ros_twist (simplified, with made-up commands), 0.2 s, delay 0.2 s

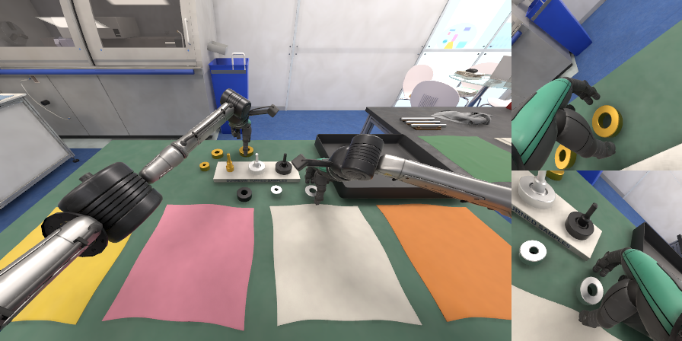R 533 -172 22, 0 0 -100, 100 -1 0, 67, tips 15 6 124, 23 87 126, 6 88 126, -10 40 66, -22 39 60. L 746 37 39, 0 0 -100, -100 0 0, 74, tips 15 -3 125, 24 -92 125, 6 -91 125, -10 -40 66, -22 -39 60. Base. Head 0 28. Camera 191 0 396, 75 0 -66, 0 -100 0

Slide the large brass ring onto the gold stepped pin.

right_twist: {linear: {x: 0.000, y: 0.000, z: 0.000}, angular: {x: 0.00, y: 0.00, z: 0.00}}
right_gripper: {position: 0.067}
right_thumb: {thumb_x: 0.000, thumb_y: 0.000, thumb_z: 0.000}
right_index: {index_x: 0.000, index_y: 0.000, index_z: 0.000}
right_middle: {middle_x: 0.000, middle_y: 0.000, middle_z: 0.000}
right_ring: {ring_x: 0.000, ring_y: 0.000, ring_z: 0.000}
right_little: {little_x: 0.000, little_y: 0.000, little_z: 0.000}
left_twist: {linear: {x: 0.002, y: 0.000, z: -0.025}, angular: {x: 0.00, y: 0.00, z: 0.00}}
left_gripper: {position: 0.074}
left_thumb: {thumb_x: 0.000, thumb_y: 0.000, thumb_z: 0.000}
left_index: {index_x: 0.000, index_y: 0.000, index_z: 0.000}
left_middle: {middle_x: 0.000, middle_y: 0.000, middle_z: 0.000}
left_ring: {ring_x: 0.000, ring_y: 0.000, ring_z: 0.000}
left_little: {little_x: 0.000, little_y: 0.000, little_z: 0.000}
cmd_vel: {linear: {x: 0.000, y: 0.000}, angular: {z: 0.00}}
head: {pan: 0.00, tilt: 0.00}
